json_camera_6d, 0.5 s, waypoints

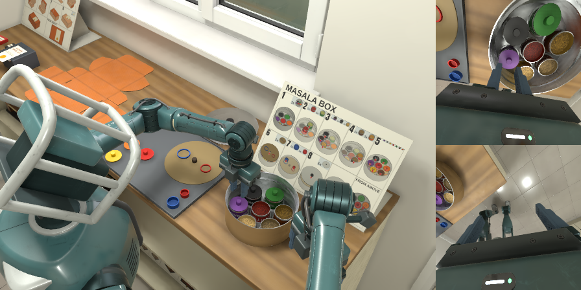R 184 240 830, 0 73 69, 43 62 -65, 110. L 60 129 1211, 1 73 69, 74 46 -49, 28. Base. Camera 1035, 0 -73 -69
{"right": {"position": [0.184, 0.240, 0.830], "rotation": [0.901, -0.298, 0.314, 0.433, 0.619, -0.655], "gripper": 0.110}, "left": {"position": [0.060, 0.129, 1.211], "rotation": [0.674, -0.512, 0.532, 0.738, 0.459, -0.494], "gripper": 0.028}, "base": [0.000, 0.000, 0.000]}

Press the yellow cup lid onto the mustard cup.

{"right": {"position": [0.184, 0.240, 0.830], "rotation": [0.901, -0.298, 0.314, 0.433, 0.619, -0.655], "gripper": 0.110}, "left": {"position": [-0.013, 0.070, 1.212], "rotation": [0.674, -0.510, 0.534, 0.738, 0.461, -0.493], "gripper": 0.028}, "base": [0.000, 0.000, 0.000]}
